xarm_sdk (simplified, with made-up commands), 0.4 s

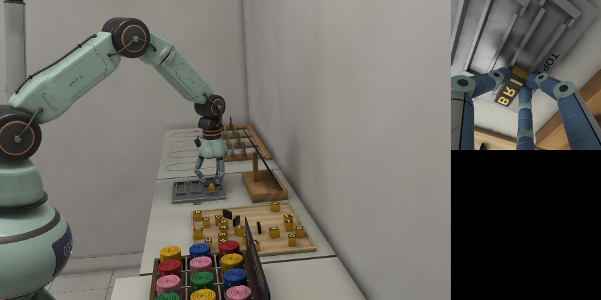R 463 326 836, 0 3 -100, 100 2 0, 14, tips 0 -30 146, 7 3 146, -7 3 146. Base. Camera 403 -1138 1326, 6 96 -25, 99 -8 -6
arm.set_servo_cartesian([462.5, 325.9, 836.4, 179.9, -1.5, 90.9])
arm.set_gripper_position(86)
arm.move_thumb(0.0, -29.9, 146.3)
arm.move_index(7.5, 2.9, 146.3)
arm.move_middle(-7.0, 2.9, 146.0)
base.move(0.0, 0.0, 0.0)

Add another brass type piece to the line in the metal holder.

arm.set_servo_cartesian([462.7, 325.0, 836.3, 180.0, -1.5, 90.8])
arm.set_gripper_position(129)
arm.move_thumb(0.0, -41.9, 146.3)
arm.move_index(6.5, 5.9, 147.3)
arm.move_middle(-7.0, 5.8, 148.0)
base.move(0.0, 0.2, 0.0)
